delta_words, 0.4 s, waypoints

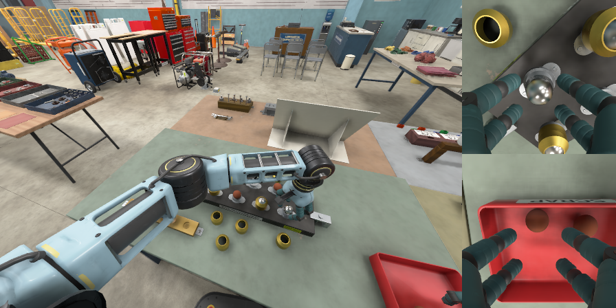R 536 502 0, 0 100 0, -98 0 22, 44, tips 18 -30 131, 19 30 131, -19 26 131, -19 -26 131. L 199 492 254, 0 100 0, -48 0 88, 35, tips 19 25 131, 19 -26 131, -19 -26 131, -19 25 131. Base. Camera 1420, 0 69 73, 100 0 0

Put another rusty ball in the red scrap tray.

R left 65 up 34 away 47 tipaway 0 close 1t500500500i500500500m500503500r500497501 L left 28 up 24 near 1 tipnear 1 close 1t501500500i500502500m500500500r500500500 B500500500
